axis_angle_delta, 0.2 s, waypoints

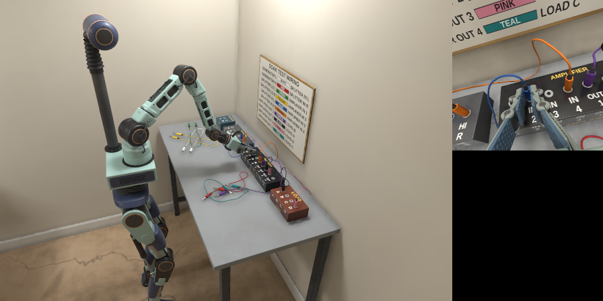R 660 108 93, 83 4 -55, 5 -100 0, 12. Base. Camera 41 -1360 1098, 25 80 -54, 95 -30 0

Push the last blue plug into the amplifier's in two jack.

position: -0.1 0.1 -1.7; rotation: 0.04 1.00 0.08 1.1; gripper: 0.0
base: 0.0 0.0 0.0
